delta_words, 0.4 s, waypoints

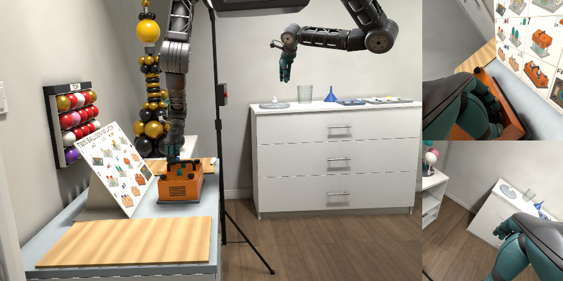R 341 81 1591, 0 100 0, 7 0 100, 96, tips 15 -12 123, 21 106 124, 4 106 125, -13 107 122. L -179 371 1321, 0 100 -1, 14 1 99, 20, tips 15 -26 124, 24 -61 126, 6 -62 126, -10 -40 66. Base. Camera 476, -1 22 98, 100 6 0

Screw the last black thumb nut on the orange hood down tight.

R near 1 tipaway 0 L left 2 up 1 away 1 cw 47 close 18t501487497i498506498m500505498r500500497 B500500500
